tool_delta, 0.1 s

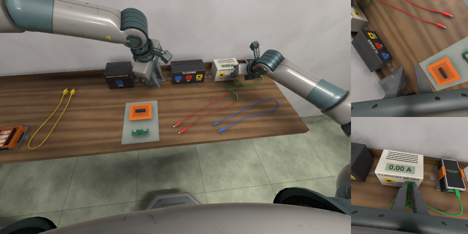R 319 507 633, -7 74 67, 100 0 10, 15. L -74 417 478, 13 94 33, -33 35 -88, 30. Base. Camera 566, 0 82 57, 100 0 0

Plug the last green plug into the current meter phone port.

R499501498500500500512 L500500500500500500500 B500500500
